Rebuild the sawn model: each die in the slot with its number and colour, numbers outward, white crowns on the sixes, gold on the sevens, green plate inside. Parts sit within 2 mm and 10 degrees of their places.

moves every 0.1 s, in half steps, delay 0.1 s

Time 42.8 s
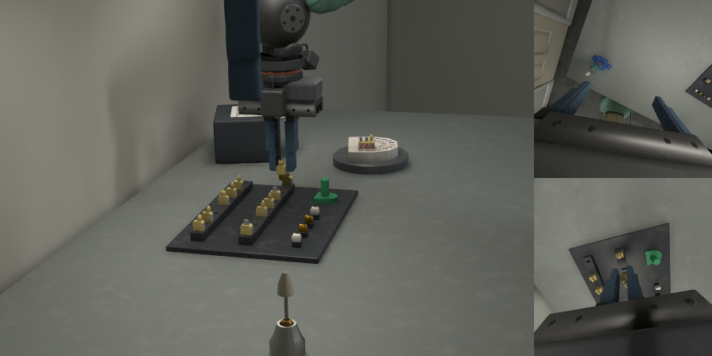C518 R501593553500600500595500469014e608484599 L494531405500600500499500600110e559492297

R545454538500532500500
R553472546500534500500
R554484552500536500500
R556494552500536500500
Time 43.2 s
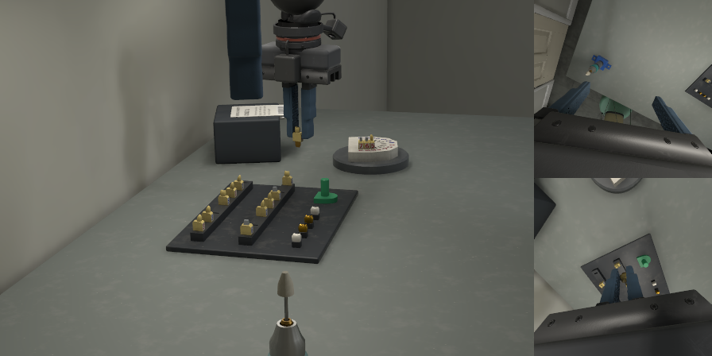C518 R508584560500600500588500452013e621484605 L494531405500600500499500600110e559492297

R558496553502536500500
R558496553502534498500
R558494551500534498500
R558496551500536500500e559562529
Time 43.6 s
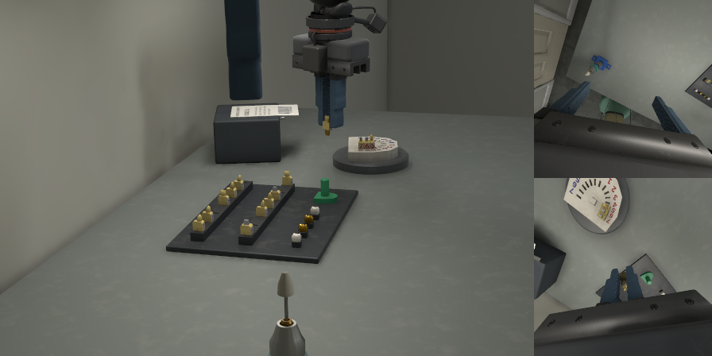C518 R521584573500600500569500428013e637492613 L494531405500600500499500600110e559493297

R558498551502534500500e561576528
R548498543502526500500
R539498533502520498500
R536498527502518498500e527592511
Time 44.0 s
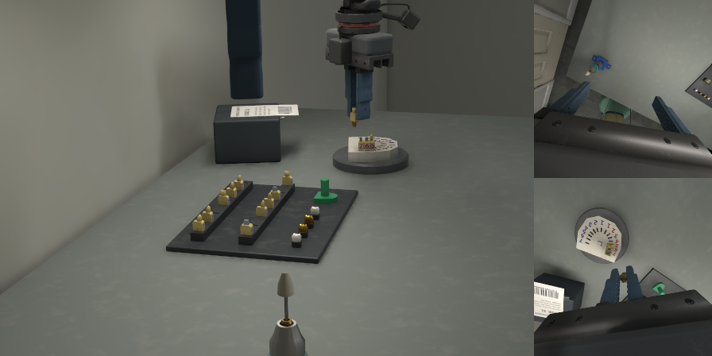C518 R531584582499600500552500414013e653512620 L495531405500600500499500600110e559493297

R534500524500516500500
R532508526500518500500
R532512528502520500500
R529520521502514500500
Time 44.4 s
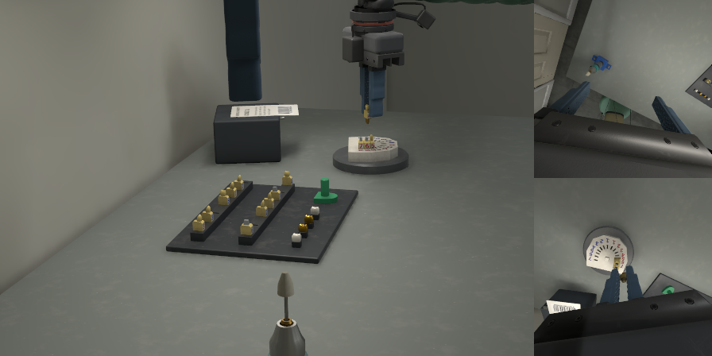C518 R537585589499600499538500407013e660543621 L494531405500600500499500600110e559493297

R518528508502508500500
R509526502
R504518499
R504508499
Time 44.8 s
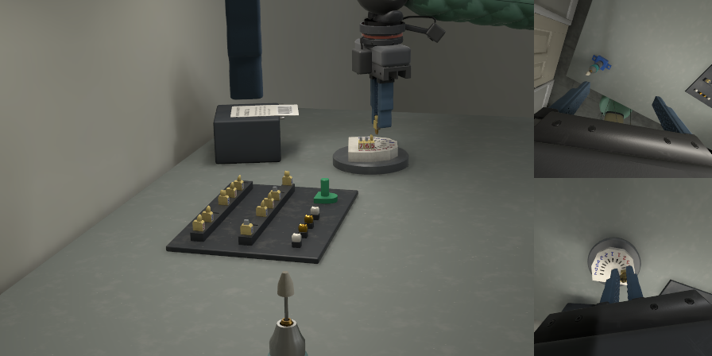C518 R541591592500600501530501405013e664554619 L494531405500600500499500600110e559493297

hold
hold
hold
hold
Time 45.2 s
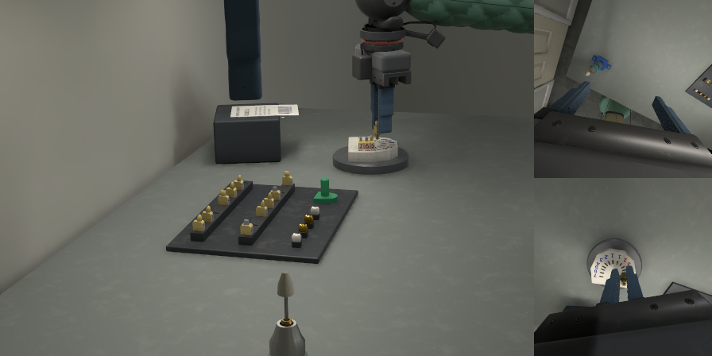C518 R541592593500600501530501405013e664555619 L494531405500600500499500600110e559493297

R502498498
R502504498498500500500
R502506498
R502508498
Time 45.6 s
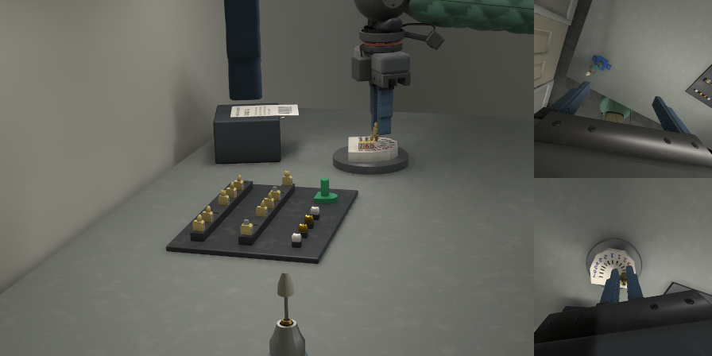C518 R541593592500600500530500405013e664554619 L494531405500600500499500600110e559493297

R502506498
R504506497
R504506497
R504508497
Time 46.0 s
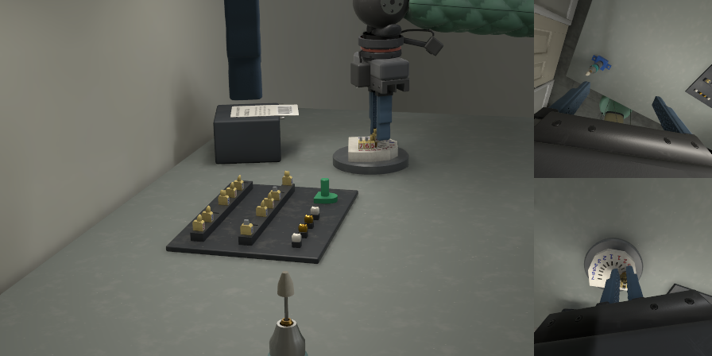C518 R541595592500600500530500405013e664555619 L494531405500600500499500600110e559493297

R504508497
R504508497
R504504497
hold
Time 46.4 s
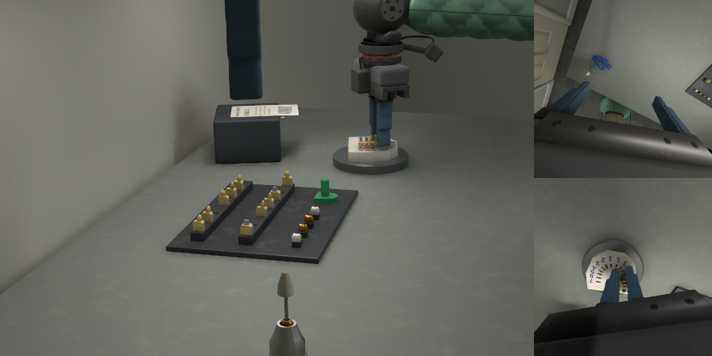C518 R541598592500600500530500405013e664555619 L494531405500600500499500600110e559493297

hold
R504498497500500500510
R504498497500500500506
hold
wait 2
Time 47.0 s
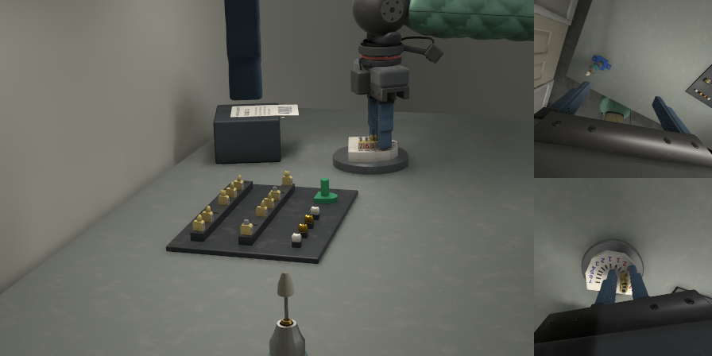C518 R541598592500600500530500405023e664555619 L494531405500600500499500600110e559493297

hold
R504492499
R504484499
R501472494
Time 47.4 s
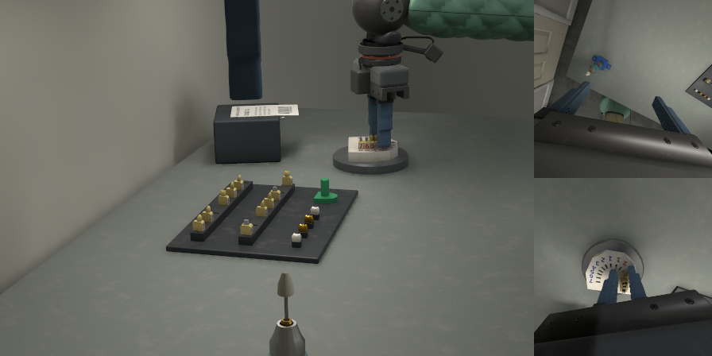C518 R540598592500600500530500405019e664555619 L494531405500600500499500600110e559493297

R492460481500496500500
R484458473500494500503e464386514
R487472476500494500500e468348515
R490488480500494500500e468336505
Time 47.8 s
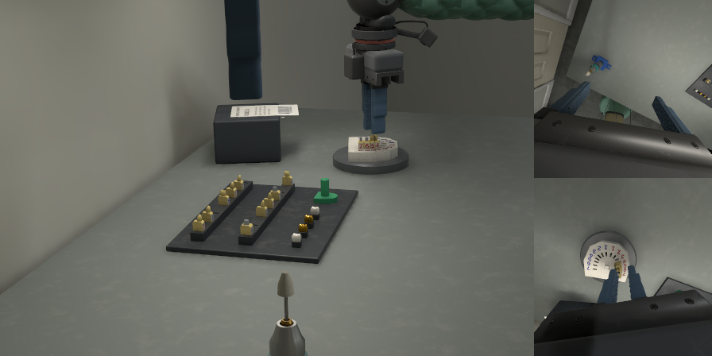C518 R537591589500600500533500406022e660545620 L494531405500600500499500600110e559493297

R490494480500492500500e460332496
R486490481498492502500e454340487
R486492481498492502500e451370482
R488494480500492500500e453402481
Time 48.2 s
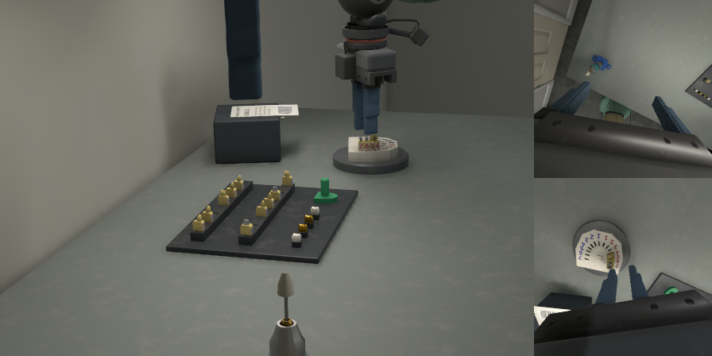C518 R533590585500600500538500408022e655517620 L494531405500600500499500600110e559493297

R488496480500494500500
R485494477500492500504
R472494463500486500500
R456494448498480500500
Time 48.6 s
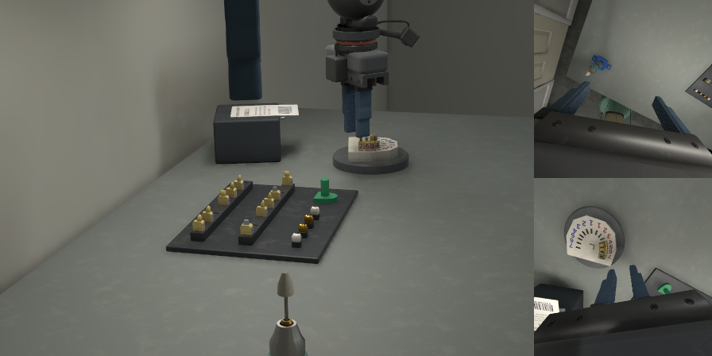C518 R529590580500600500544500410026e648502617 L494531405500600500499500600110e559493297

R445496434500474502500
R437496425500470502500
R431494416500468500500
R430496417498468500500
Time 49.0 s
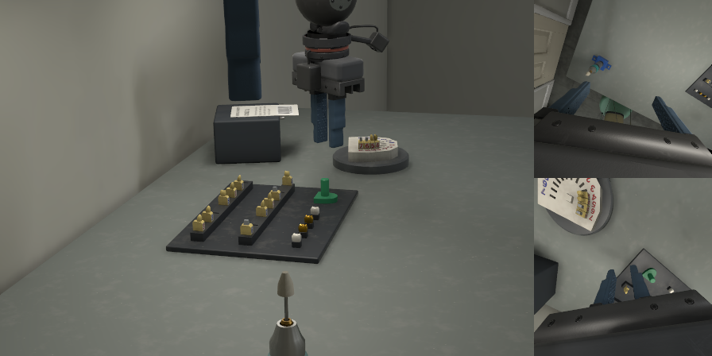C518 R516590565500600500561500421026e629488609 L494531405500600500499500600110e559493297

R430496419498468502503
R430496421500468502500
R429494417500468500500
R430494417500468500500
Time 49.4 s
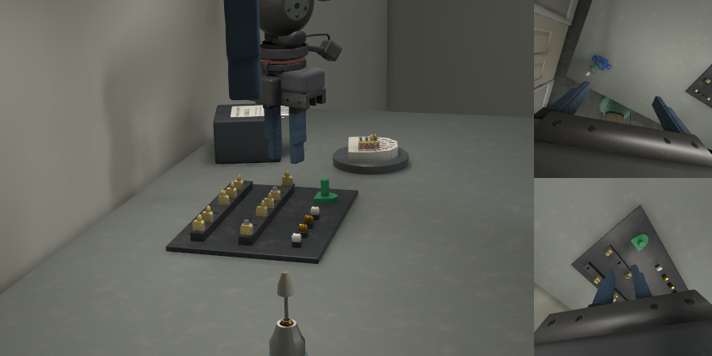C518 R500590548501600500578500438029e607480597 L494531405500600500499500600110e559492297

R430496417498468502500
R430496419498468502500
R435498426500470502500
R441500431500472502500
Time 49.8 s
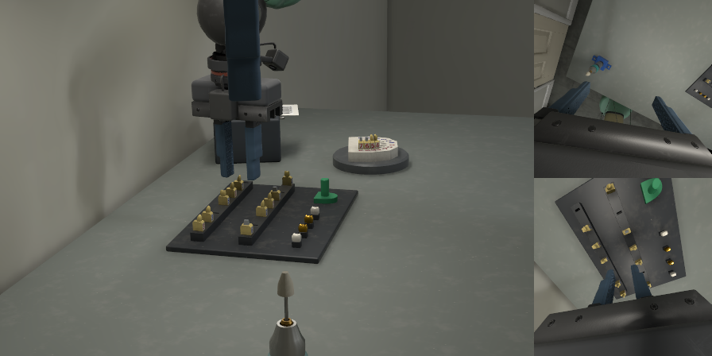C518 R484590530500600500591500458029e589478584 L494531405500600500499500600110e559492297

R451506443500478500500
R462512455500486500500
R475516470500492502500
R491514486
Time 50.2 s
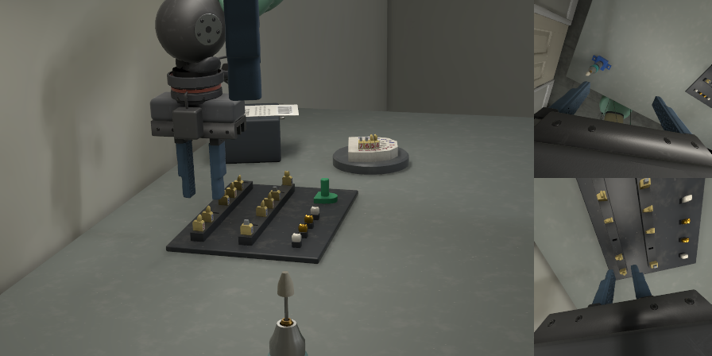C518 R474593519501600500596499471029e577480573 L494531405500600500499500600110e559492297

R499508496
hold
hold
hold
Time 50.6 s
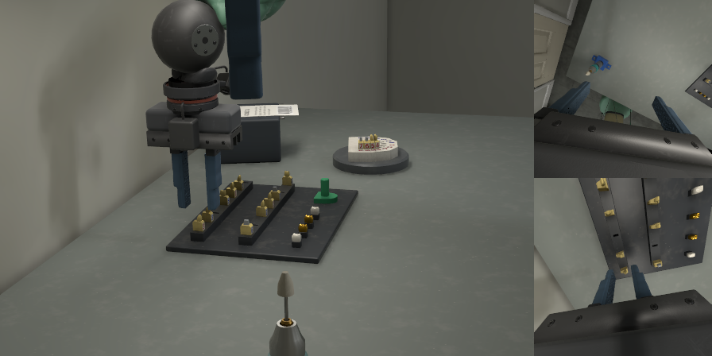C518 R473595518500600500596500472029e574481571 L494531405500600500499500600110e559492297

R502508498
R504518497500500500493
R504522499
R502518500
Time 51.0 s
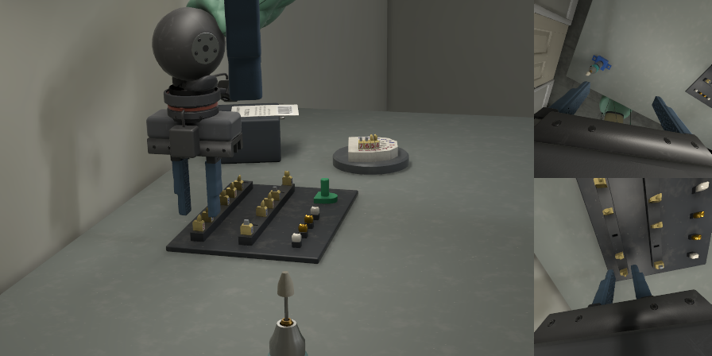C518 R474598518500600500596500472024e574482571 L494531405500600500499500600110e559492297

R502510498
R504506497
hold
hold
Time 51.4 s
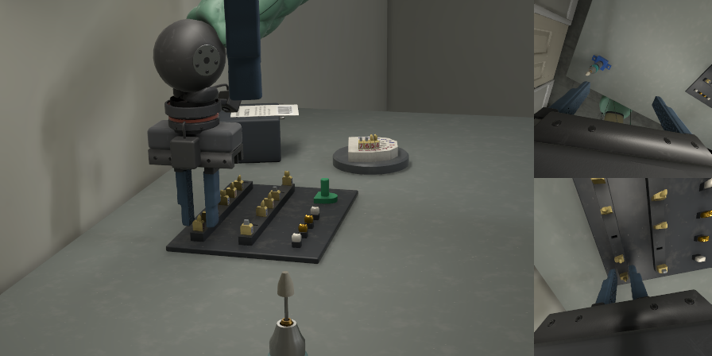C518 R474601518500600500596500472022e573484571 L494531405500600500499500600110e559492297

R502496500500500500478
hold
hold
hold
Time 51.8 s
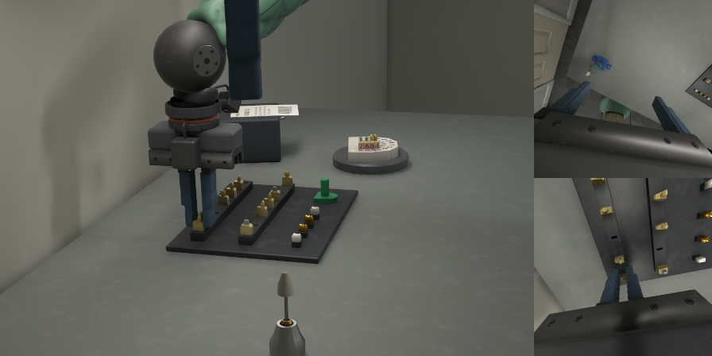C518 R474601518500600500596500472013e573484571 L494531405500600500499500600110e559492297

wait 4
R502492498
R502490498
R502486498
R502482500
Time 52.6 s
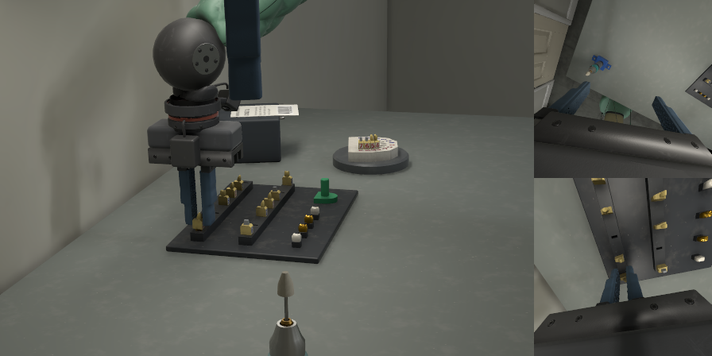C518 R474601518500600500596500472013e573484571 L494531405500600500499500600110e559492297

R502472500
R504462499500502500500
R511444506500504500500
R523434520500508500500
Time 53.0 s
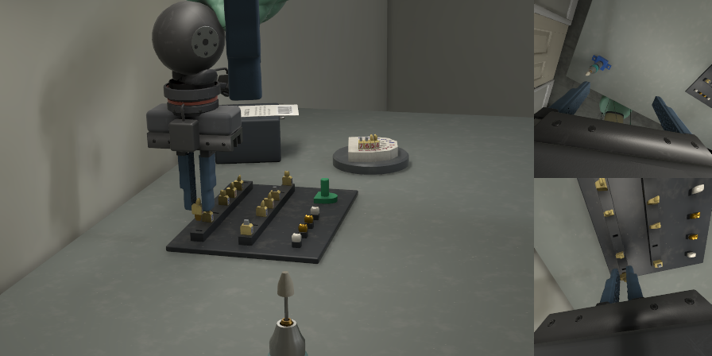C518 R474594518500600500596500471013e574482571 L494531405500600500499500600110e559492297

R542442542500514500500
R560460563500518500500
R568478572500520500500
R571490577502520498500
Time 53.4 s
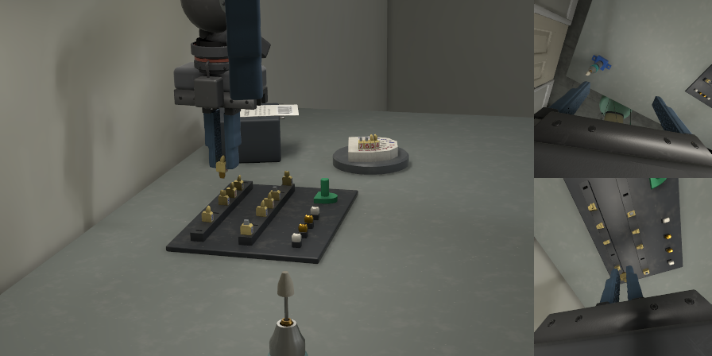C518 R484584529499600500592501461013e586477580 L494531405500600500499500600110e559492297

R571496575502520498500
R573496577502520500500
R573496575500520500500
R573496575500520498500
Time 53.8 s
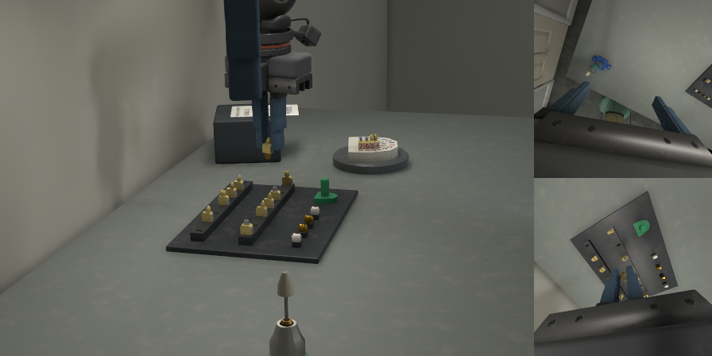C518 R499584546500600500585500447013e604478594 L494531405500600500499500600110e559492297

R573496577500520498500
R571496577502520500500
R571496577502520500500
R573496577502520498500
